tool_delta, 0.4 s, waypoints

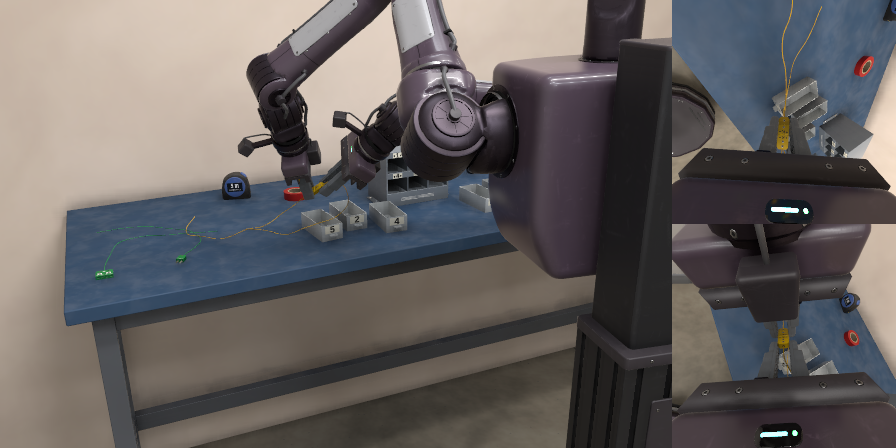R -34 392 1273, -66 66 35, -1 -47 88, 15. L -71 399 1276, 17 87 47, -1 -48 88, 15. Camera 530, -1 35 94, 100 4 0

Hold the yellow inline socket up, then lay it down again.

R501500500501500500521 L501500500500500500485
